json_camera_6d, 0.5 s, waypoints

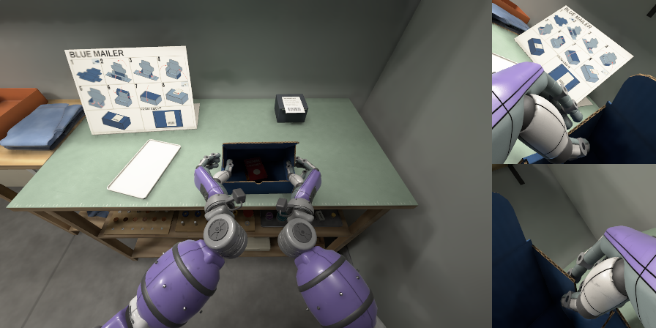R 137 -2 563, -31 -55 77, 89 -46 4, 0, tips 16 40 124, 23 55 125, 3 50 125, -10 43 56. L -65 -9 531, 34 -52 78, 92 36 -16, 21, tips 15 -29 125, 21 -65 125, 4 -64 125, -12 -65 121. Base. Head 0 50. Camera 519, 0 -64 -77
{"right": {"position": [0.137, -0.002, 0.563], "rotation": [-0.333, -0.699, -0.632, 0.889, -0.457, 0.037], "gripper": 0.000, "thumb": [0.016, 0.040, 0.124], "index": [0.023, 0.055, 0.125], "middle": [0.003, 0.050, 0.125], "ring": [-0.010, 0.043, 0.056]}, "left": {"position": [-0.065, -0.009, 0.531], "rotation": [0.193, -0.775, -0.602, 0.920, 0.356, -0.163], "gripper": 0.021, "thumb": [0.015, -0.029, 0.125], "index": [0.021, -0.065, 0.125], "middle": [0.004, -0.064, 0.125], "ring": [-0.012, -0.065, 0.121]}, "base": [0.000, 0.000, 0.000], "head": [0.001, 0.873]}

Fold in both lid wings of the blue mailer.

{"right": {"position": [0.136, 0.002, 0.567], "rotation": [-0.336, -0.706, -0.623, 0.886, -0.462, 0.046], "gripper": 0.000, "thumb": [0.013, 0.067, 0.110], "index": [0.020, 0.039, 0.117], "middle": [0.005, 0.037, 0.117], "ring": [-0.010, 0.043, 0.056]}, "left": {"position": [-0.110, 0.009, 0.495], "rotation": [0.248, -0.762, -0.599, 0.866, 0.451, -0.216], "gripper": 0.057, "thumb": [0.015, -0.010, 0.125], "index": [0.021, -0.083, 0.125], "middle": [0.004, -0.083, 0.125], "ring": [-0.012, -0.083, 0.122]}, "base": [0.000, 0.000, 0.000], "head": [0.001, 0.873]}
